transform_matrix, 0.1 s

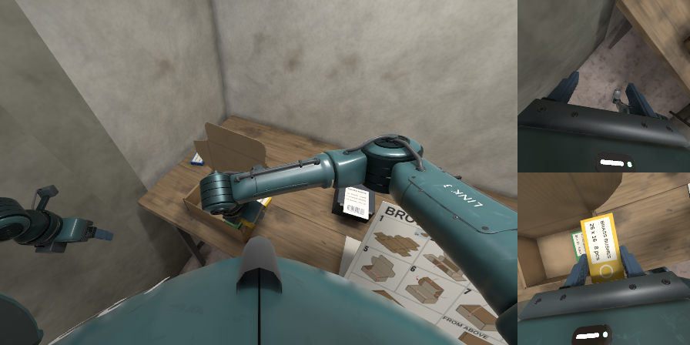R 397 22 154, 38 -25 -89, -52 -86 2, 55. L 330 453 123, 27 2 -96, 7 -100 -1, 85. Base. Head 0 48. Camera 108 0 630, 67 0 -74, 0 -100 0
right matrix: 0.769 -0.515 0.379 0.397 -0.451 -0.857 -0.249 0.022 0.453 0.020 -0.891 0.154; gripper: 0.055
left matrix: 0.960 0.072 0.272 0.330 0.068 -0.997 0.025 0.453 0.273 -0.005 -0.962 0.123; gripper: 0.085
base: 0.000 0.000 0.000
head: 0.002 0.837

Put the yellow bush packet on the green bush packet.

right matrix: 0.756 -0.508 0.412 0.427 -0.441 -0.861 -0.253 0.058 0.484 0.010 -0.875 0.133; gripper: 0.044
left matrix: 0.959 0.072 0.273 0.330 0.067 -0.997 0.024 0.453 0.274 -0.005 -0.962 0.124
head: 0.000 0.837
